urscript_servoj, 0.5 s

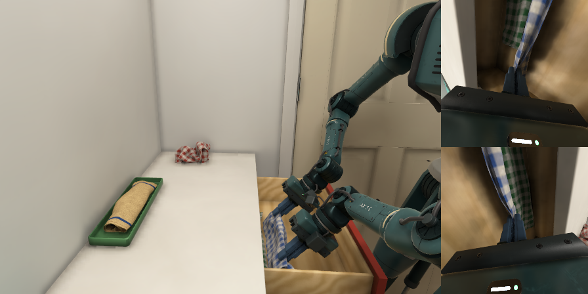R joints 29 41 -89 101 -14 -60 5, 398 -169 710, 67 1 -74, 74 2 67, 3. L joints 34 19 -94 92 -9 -75 8, 394 39 713, 66 3 -75, -75 -2 -66, 3. Torso joints 447. Base. Camera 481 665 1208, 11 -94 -32, -99 -11 0
servoj([0.5071, 0.7224, -1.5474, 1.7647, -0.2488, -1.0446, 0.0867]) # right
rq_move(247) # right
servoj([0.5876, 0.3372, -1.6427, 1.6008, -0.1597, -1.3029, 0.1400]) # left
rq_move(248) # left
set_torso([0.447])
set_base([0.000, 0.000, 0.0000])

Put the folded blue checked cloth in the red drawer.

servoj([0.5332, 0.7079, -1.5585, 1.7332, -0.0584, -1.0209, -0.0014]) # right
rq_move(254) # right
servoj([0.5906, 0.3322, -1.6375, 1.5746, -0.0047, -1.2652, 0.0822]) # left
rq_move(255) # left
